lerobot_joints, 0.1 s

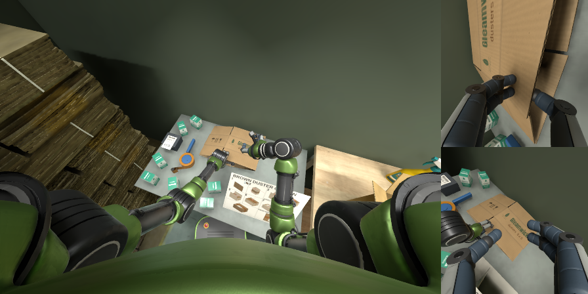R joints 2 -10 138 41 -104 57, 483 -145 427, 73 11 -67, 43 -85 32, 40, tips 0 -29 146, 12 28 146, -12 28 147. L joints -29 13 60 -1 -65 9, 575 -39 98, 69 -27 -67, -62 24 -74, 6, tips 0 17 143, 12 -6 145, -12 -6 146. Torso joints 832. Base. Head 0 60. Camera 100 -1 1041, 50 0 -87, 0 -100 0
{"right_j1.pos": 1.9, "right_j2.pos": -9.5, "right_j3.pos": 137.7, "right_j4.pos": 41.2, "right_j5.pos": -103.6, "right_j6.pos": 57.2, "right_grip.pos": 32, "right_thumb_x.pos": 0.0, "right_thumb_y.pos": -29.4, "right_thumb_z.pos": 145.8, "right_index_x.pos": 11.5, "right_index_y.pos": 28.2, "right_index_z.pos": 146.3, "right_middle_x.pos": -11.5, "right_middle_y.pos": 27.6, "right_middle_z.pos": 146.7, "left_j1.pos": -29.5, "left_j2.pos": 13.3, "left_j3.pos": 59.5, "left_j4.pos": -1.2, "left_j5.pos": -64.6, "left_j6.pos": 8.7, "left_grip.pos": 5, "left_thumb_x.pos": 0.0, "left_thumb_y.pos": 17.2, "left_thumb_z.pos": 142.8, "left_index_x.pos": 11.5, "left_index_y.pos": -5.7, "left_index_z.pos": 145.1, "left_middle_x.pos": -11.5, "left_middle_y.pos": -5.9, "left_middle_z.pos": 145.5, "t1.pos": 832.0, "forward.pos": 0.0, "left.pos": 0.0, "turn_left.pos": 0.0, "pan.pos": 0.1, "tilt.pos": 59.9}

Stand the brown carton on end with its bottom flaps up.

{"right_j1.pos": 1.9, "right_j2.pos": -9.5, "right_j3.pos": 137.7, "right_j4.pos": 41.2, "right_j5.pos": -103.6, "right_j6.pos": 57.2, "right_grip.pos": 32, "right_thumb_x.pos": 0.0, "right_thumb_y.pos": -29.4, "right_thumb_z.pos": 145.7, "right_index_x.pos": 11.5, "right_index_y.pos": 28.3, "right_index_z.pos": 146.2, "right_middle_x.pos": -11.5, "right_middle_y.pos": 27.7, "right_middle_z.pos": 146.6, "left_j1.pos": -28.1, "left_j2.pos": 12.8, "left_j3.pos": 69.8, "left_j4.pos": -0.9, "left_j5.pos": -74.7, "left_j6.pos": 7.1, "left_grip.pos": 0, "left_thumb_x.pos": 0.0, "left_thumb_y.pos": 9.6, "left_thumb_z.pos": 140.2, "left_index_x.pos": 11.5, "left_index_y.pos": 4.3, "left_index_z.pos": 140.7, "left_middle_x.pos": -11.5, "left_middle_y.pos": 4.8, "left_middle_z.pos": 140.6, "t1.pos": 832.1, "forward.pos": -0.1, "left.pos": -0.2, "turn_left.pos": 0.0, "pan.pos": 0.1, "tilt.pos": 59.9}
